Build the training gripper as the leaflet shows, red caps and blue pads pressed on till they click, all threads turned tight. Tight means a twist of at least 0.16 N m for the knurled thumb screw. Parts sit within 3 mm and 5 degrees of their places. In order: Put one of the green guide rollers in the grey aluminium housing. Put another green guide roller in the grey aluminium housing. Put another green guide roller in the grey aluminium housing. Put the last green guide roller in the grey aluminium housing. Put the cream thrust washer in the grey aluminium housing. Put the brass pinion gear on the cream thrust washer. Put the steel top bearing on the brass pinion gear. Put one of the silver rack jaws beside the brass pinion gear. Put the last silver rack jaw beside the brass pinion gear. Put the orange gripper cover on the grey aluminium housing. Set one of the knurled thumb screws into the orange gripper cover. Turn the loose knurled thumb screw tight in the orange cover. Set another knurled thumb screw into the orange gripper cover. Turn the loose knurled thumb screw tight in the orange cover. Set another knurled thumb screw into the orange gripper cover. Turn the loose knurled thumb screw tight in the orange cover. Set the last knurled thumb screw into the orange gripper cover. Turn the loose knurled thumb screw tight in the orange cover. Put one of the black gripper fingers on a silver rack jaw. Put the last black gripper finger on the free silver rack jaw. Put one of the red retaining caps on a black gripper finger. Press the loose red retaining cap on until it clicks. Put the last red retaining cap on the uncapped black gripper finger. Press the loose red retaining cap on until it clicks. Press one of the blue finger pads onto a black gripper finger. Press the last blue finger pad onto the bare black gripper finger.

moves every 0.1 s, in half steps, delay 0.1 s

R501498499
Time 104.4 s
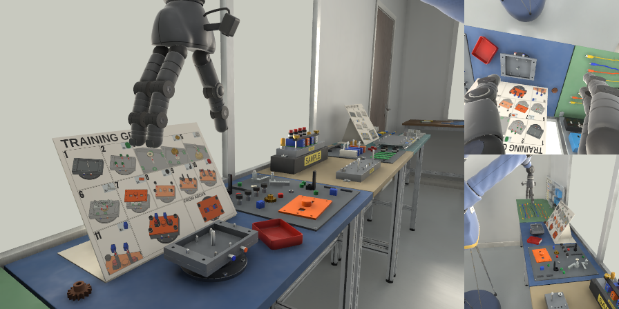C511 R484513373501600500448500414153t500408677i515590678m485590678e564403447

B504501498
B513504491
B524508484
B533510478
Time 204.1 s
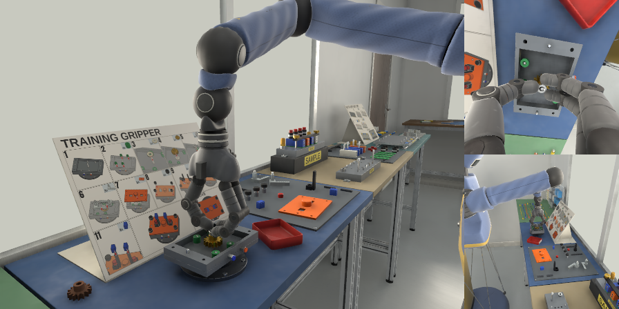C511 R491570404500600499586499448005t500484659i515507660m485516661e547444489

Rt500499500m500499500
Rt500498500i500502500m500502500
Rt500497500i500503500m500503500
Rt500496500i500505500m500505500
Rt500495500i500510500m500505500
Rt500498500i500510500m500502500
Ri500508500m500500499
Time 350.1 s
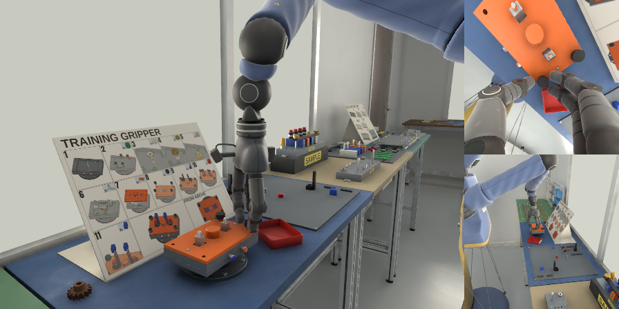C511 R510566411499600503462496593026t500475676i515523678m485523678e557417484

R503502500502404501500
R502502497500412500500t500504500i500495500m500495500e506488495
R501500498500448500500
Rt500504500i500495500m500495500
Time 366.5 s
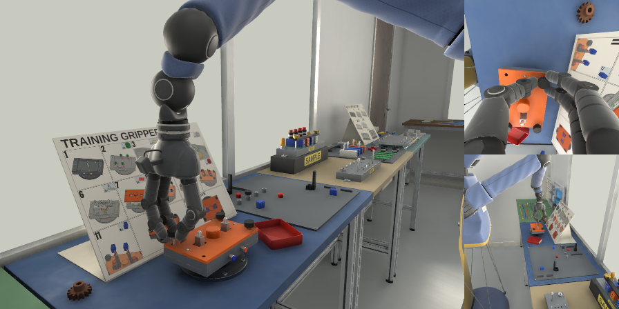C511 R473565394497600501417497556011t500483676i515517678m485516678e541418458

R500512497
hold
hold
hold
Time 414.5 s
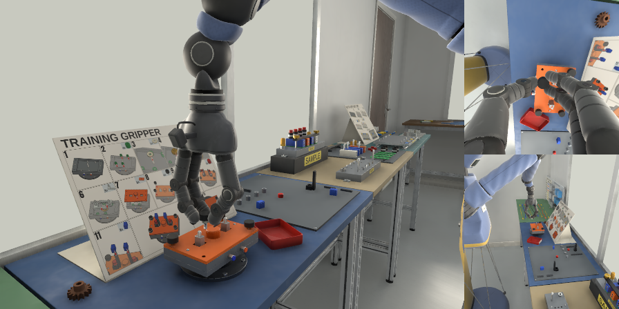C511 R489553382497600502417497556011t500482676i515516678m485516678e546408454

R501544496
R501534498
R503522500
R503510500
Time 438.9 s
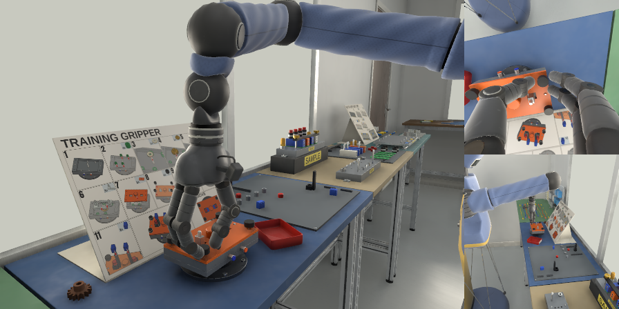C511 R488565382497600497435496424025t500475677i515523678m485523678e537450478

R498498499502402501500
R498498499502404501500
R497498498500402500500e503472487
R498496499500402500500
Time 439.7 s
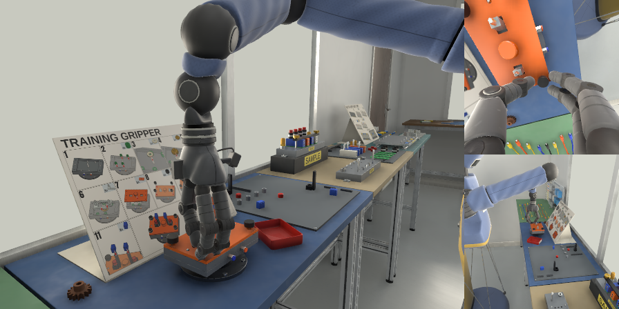C511 R487565382502600497568496427025t500475677i515523678m485523678e538435470

R499498494502404501500e500464467
R499498494502402501500
R501498496502400501500e504460465
R501498496500398500500
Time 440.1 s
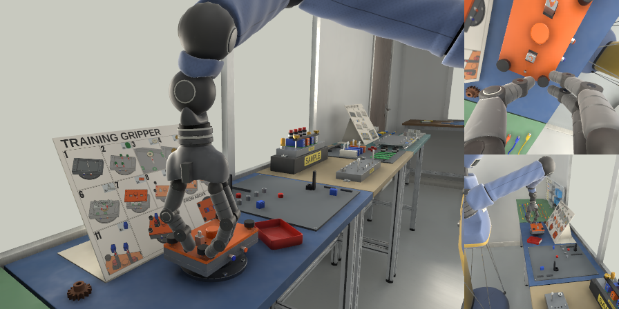C511 R487565382503600500600497491025t500475677i515523678m485523678e538427462

R502496494500398500500e505458464
R504498495499398502500
R504498495502398501500
R502498497502400501500e509460462
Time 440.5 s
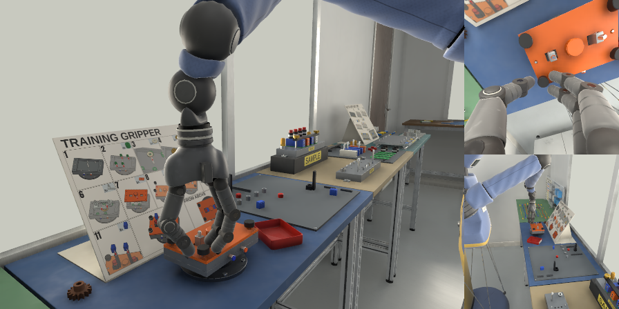C511 R487566381503600502578497563025t500475677i515523678m485523678e539418453

R502496497500398500500
R505496496500398500500
R504498498500398500500e513464467
R506498499500398500500
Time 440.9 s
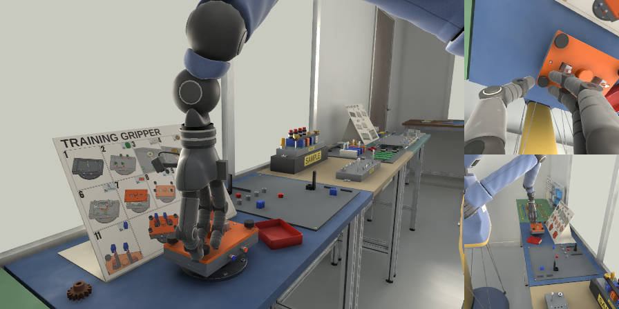C511 R488565381500600504512496599025t500475677i515523678m485523678e542409445

R506500499499398502500
R503500500499400502500e513470470
R503502500500400500500
R504502501502406501500t500505500i500497500m500496500
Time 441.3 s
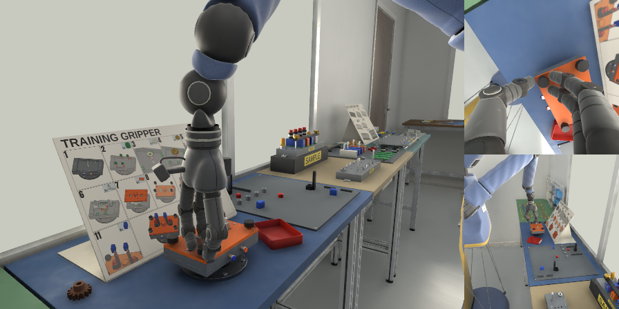C511 R488566381498600503440497580025t500475677i515523678m485523678e545402437

R502502501500442500500i500496500m500495500
R500498500500480500500t500505500
Rt500505500i500496500m500495500
Rt500505500i500496500m500495500
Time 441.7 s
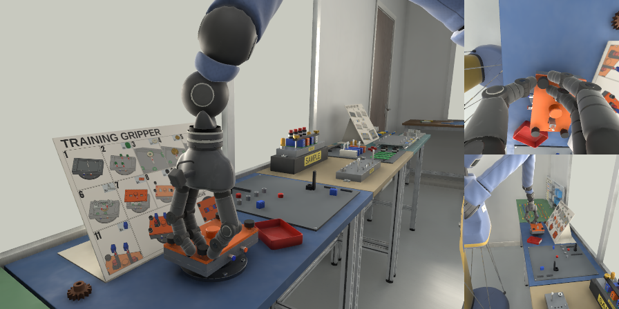C511 R488566381497600502416496554017t500480677i515519678m485519678e546400434

Rt500500499i500496500m500495500
Rt500500499i500496500m500500499
Ri500496500m500500499
Ri500501500m500498499
Rt500507498i500497499m500493499
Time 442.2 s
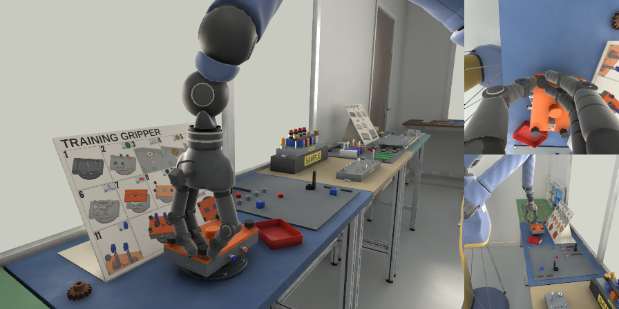C511 R488566381497600502416496554014t500480677i515515678m485517678e546400435

Rt500511496i500494497m500490497
Rt500511496i500493497
R501498498500506500500t500511496i500493497m500491497
R501498498500542500500m500491497
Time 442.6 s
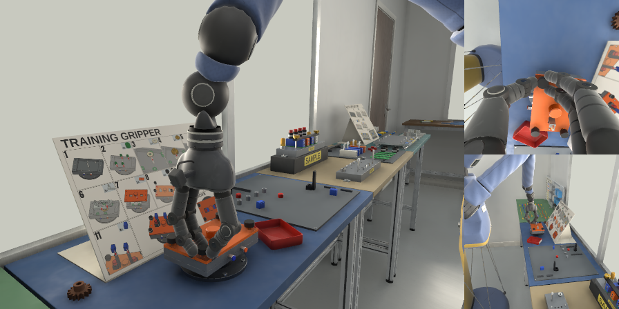C511 R488567381497600502417496556011t500482676i515514677m485516678e546400435

R500498497500580500500m500490497e487526530
R500498497498598499500t500512495i500493497m500489496
R500498497500602500500t500514495i500491497m500488496e485534536
R500498497500602500500t500514494m500488495
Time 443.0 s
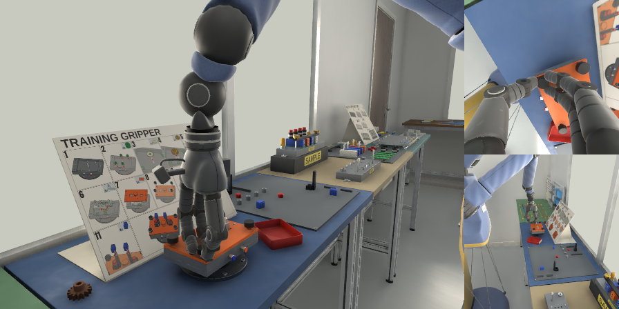C511 R488567381499600503470497595011t500482676i515514677m485516678e543406442

R500498497500600500500
R498498499500602500500e486540537
R498498499500602500500
R498498499500602500500
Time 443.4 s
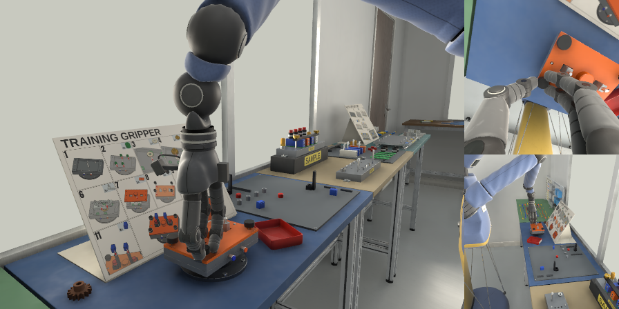C511 R487567381501600503544497590010t500482676i515514677m485516678e540415450

R498498499500602500500e488542539
R500498500500602500500
R500498500500600500500
R500498500498602499500e495544539
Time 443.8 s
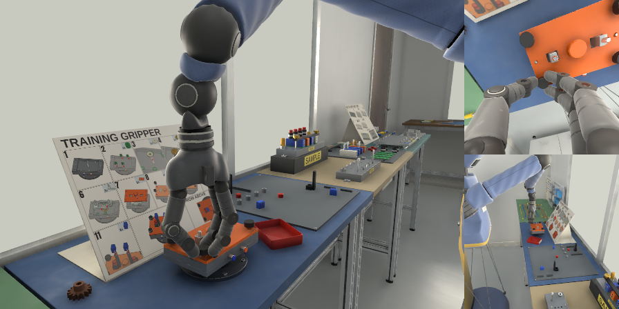C511 R487567382503600501594497534010t500483676i515514677m485516678e538424459

R500498500498602499500
R500496500500600500500
R502498501500598500500
R503498500500598500500e498540532
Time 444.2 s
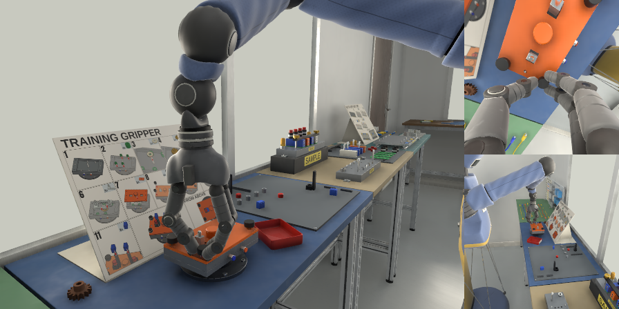C511 R487567382503600498592497461010t500483676i515514677m485516678e538433467

R503496500500598500500
R501498498500598500500
R501498498498596499500e499538527
R503496500498598499500
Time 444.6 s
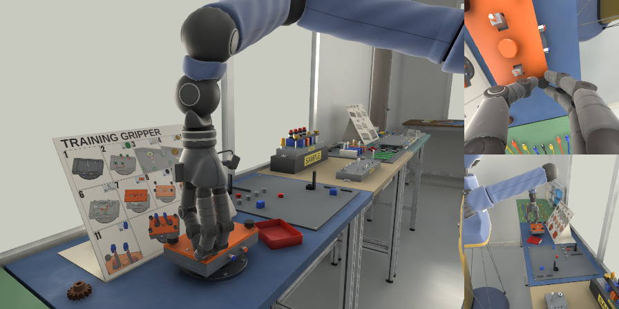C511 R488567383501600496542496409010t500483676i515514677m485516678e538441473

R501496498500598500500
R501498498501596498500e498534519
R502498497500598500500
R502498497500596500500e497528510
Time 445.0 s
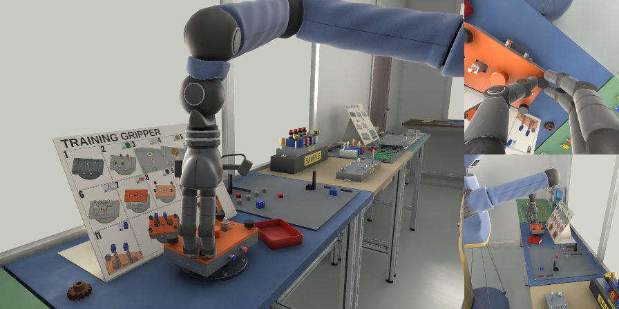C511 R488567383499600496471496404010t500483676i515514677m485516678e537449477

R502496497500596500500
R502498497500596500500
R501498496498594499500e494526501
R501498496498594499500
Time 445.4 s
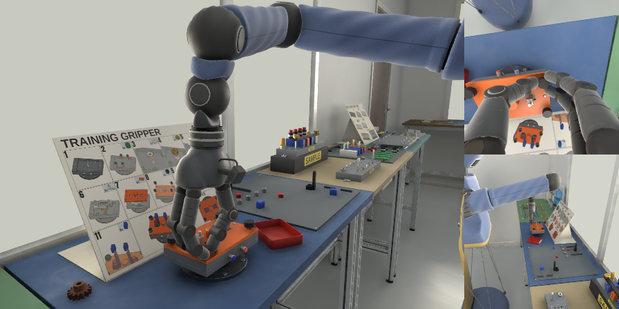C511 R488567382497600497415496447010t500483676i515514677m485516678e536454478

R501498496500594500500
R500498497501564498500
R501498498501526498500
hold
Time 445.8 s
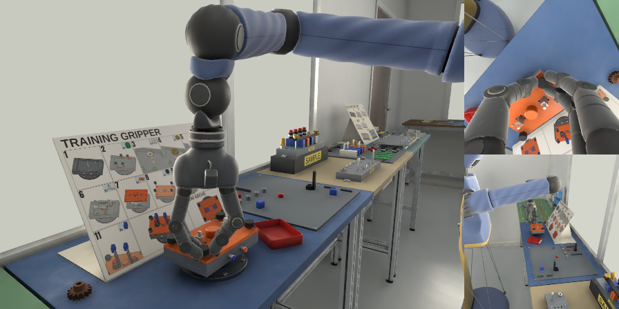C511 R489567382497600499400497491010t500483676i515514677m485516678e535458478

R500496500
hold
Rt500509497i500494498m500492498
Rt500502499i500499499m500498499
Rt500499500i500501500m500501500
Rt500498500i500503500m500502500
Rt500497500i500504500m500504500
Rt500495500i500507500m500506500
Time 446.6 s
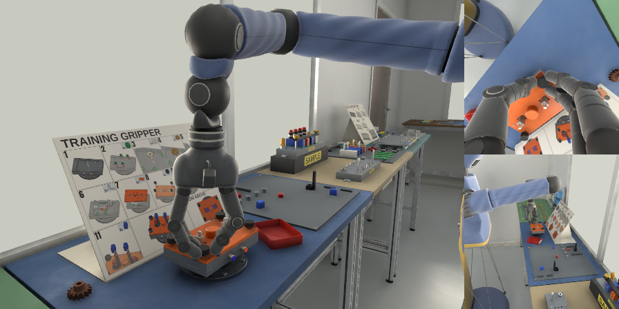C511 R488566382497600499400497491015t500480677i515517678m485518678e535458478

Rt500495499i500507500
Rt500497500i500506501
Ri500503501
Ri500501500
R501498498500488500500
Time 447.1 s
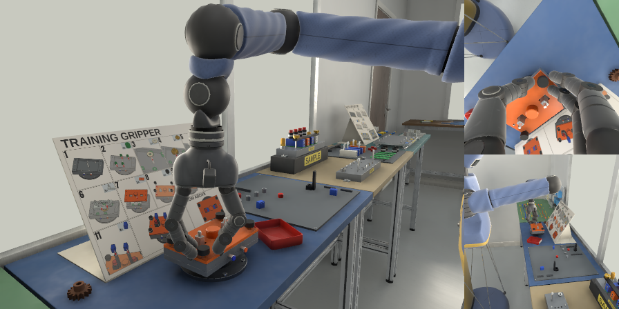C511 R488566382497600499400497491026t500475677i515524678m485523678e535458478

R501496498500450500500e506484505
R500494500502418501500
R500492500502406501500
R498494499500406500500e508478503
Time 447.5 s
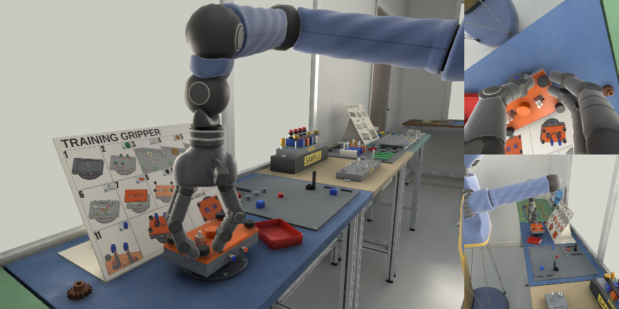C511 R488566382497600499413496451026t500475677i515523678m485523678e536453478

R497496500500406500500
R498498499500404500500
R498498499500404500500e505474494
R498498499500404500500
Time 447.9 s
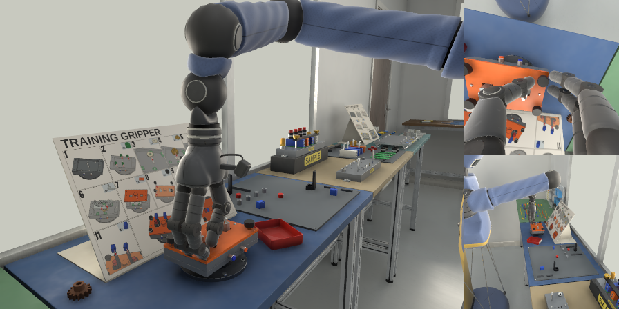C511 R488566383499600496466496406026t500475677i515523678m485523678e537447477

R497498498502404501500
R498498496502402501500e501468483
R498498496500402500500
R498498496500404500500e502466478
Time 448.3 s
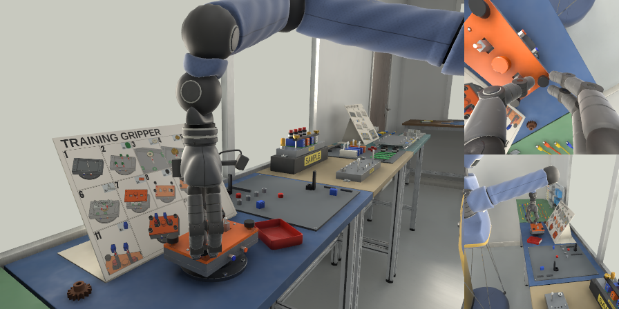C511 R487566383501600497538497408026t500475677i515523678m485523678e537440473

R498498496502404501500
R501496496502404501500
R499498494500404500500e501464473
R499498494500402500500
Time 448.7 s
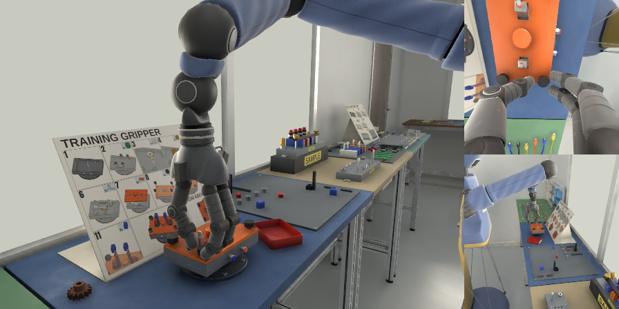C511 R487566382503600499590497456026t500475677i515523678m485523678e538432466

R501498496500400500500
R501498496500400500500e506460466
R502498494499400502500
R502496497500398503500
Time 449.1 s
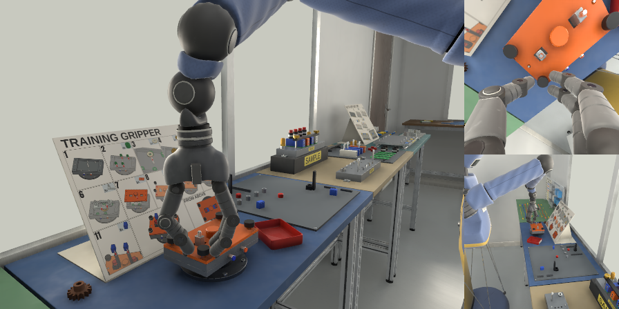C511 R487566382504600501596496529026t500475677i515523678m485523678e539423458

R502496497502398501500e507458462
R504498495502400501500
R504498495500400500500
R505498496500398500500e511462466
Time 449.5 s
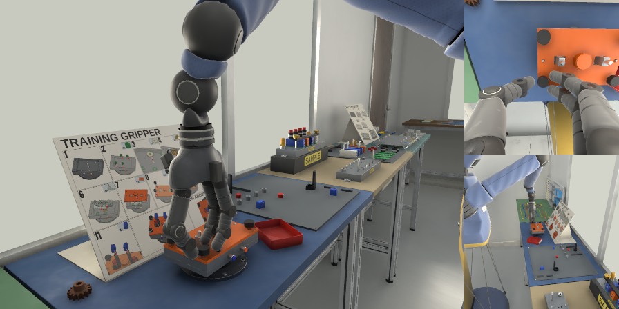C511 R487566381501600503549497587026t500475677i515523678m485523678e540414450

R504498498500400500500
R504496498500400500500
R504500501500398500500e514468468
R504500501499398502500
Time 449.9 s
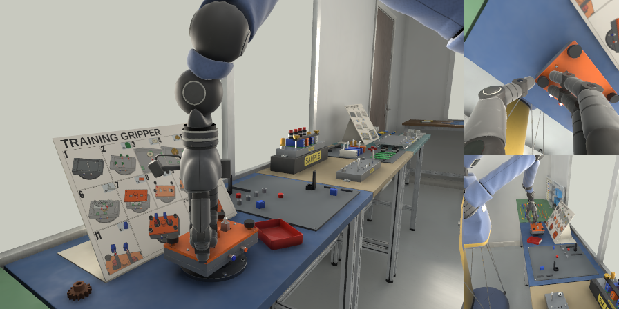C511 R488566381499600503475496597026t500475677i515523678m485523678e543406441

R503500500499398502500
R503502500500404500500t500504500i500496500m500495500
R503502500500442500500t500505500m500494500
Rt500505500i500496500
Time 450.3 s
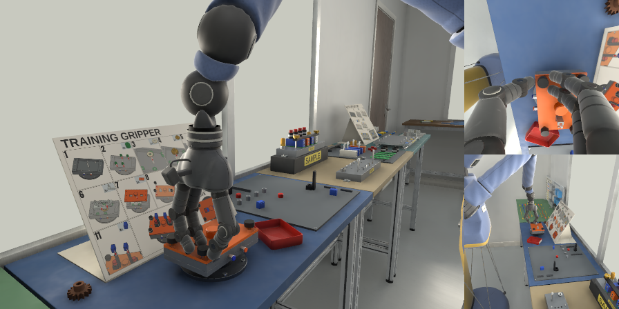C511 R488567381497600502418497557023t500477677i515522678m485521678e546401436

R501498498500498500500t500505500i500496500m500494500
R501498498t500505500i500496500m500494500
Rt500501500i500496501m500499500
Rt500499499i500496500
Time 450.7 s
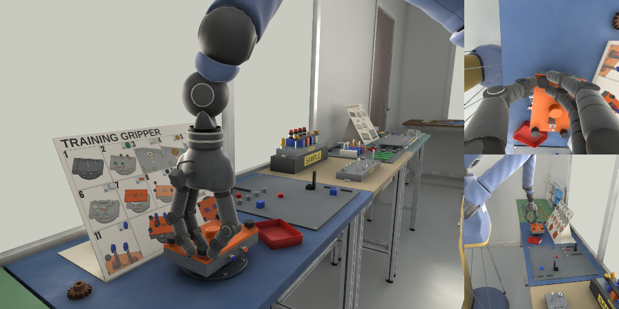C511 R488566382497600502416497554014t500481677i515518678m485517679e546401436

Rt500503499i500499500m500496499
Rt500511496i500495497m500490496
Rt500517494i500491496m500486495
R502498497500506500500i500490496
R500498497500542500500m500487495e493512512
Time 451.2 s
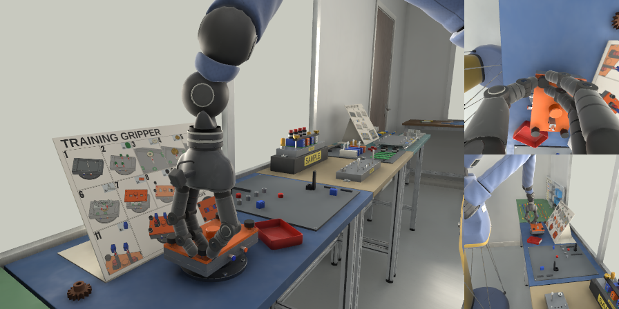C511 R488567381497600502417497556010t500483676i515516678m485515678e546401436

R498498496500582500500
R498498496500600500500t500515494i500490496m500486495
R497498498500604500500t500518492i500488495m500484494e485536536
R497498498500604500500t500520491i500486494m500482493
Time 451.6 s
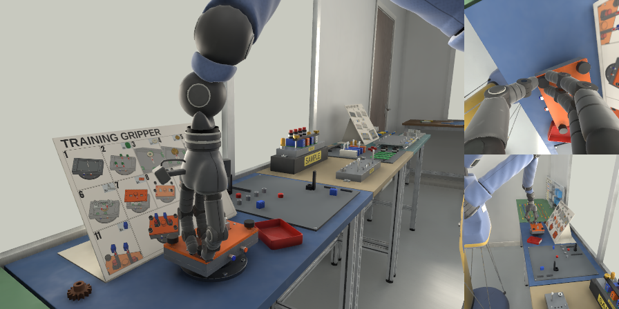C511 R488567381499600503470497595010t500483676i515515677m485515678e543407443

R498496499500604500500m500483493
R498498499500604500500e486540537
R497498500500604500500
R497496500500604500500
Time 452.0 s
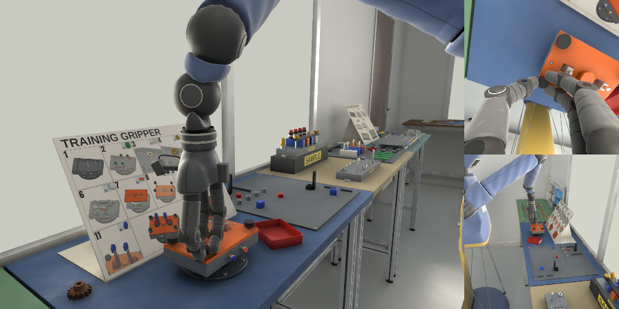C511 R487567381502600503546497588009t500483676i515515677m485515678e540415451

R499498502500602500500
R499496502500602500500e492542537
R500496500500602500500
R500498500500602500500
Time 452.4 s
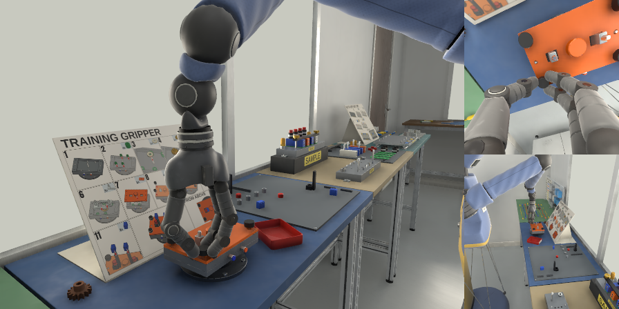C511 R487567382503600501595497531009t500483676i515515677m485515678e538425459

R502496501500602500500e495542536
R502496501500598500500
R502496501500598500500
R503496500498598499500e500540533
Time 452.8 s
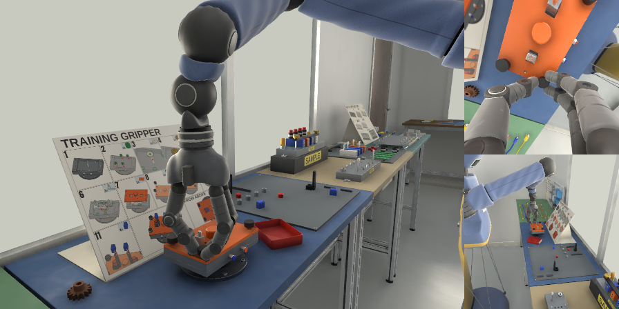C511 R487567382502600498591497458009t500483676i515515677m485515678e537434468

R503496500498600499500
R503496500500598500500
R503496500501596498500e499536524
R504496498500594497500
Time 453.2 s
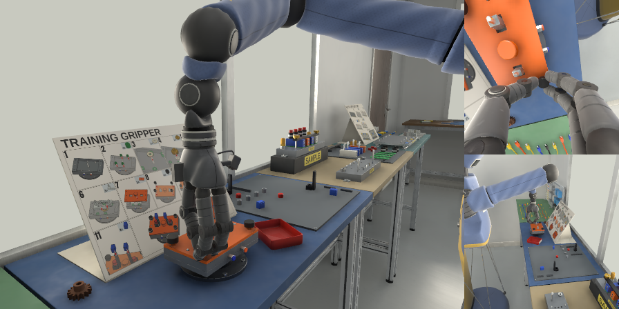C511 R487567383501600497539497408009t500484676i515515677m485515678e537442474

R504496498498594499500e500532520
R502496497500596500500
R502496497500594500500
R504496495500594500500t500517492i500488495m500485494e497530510
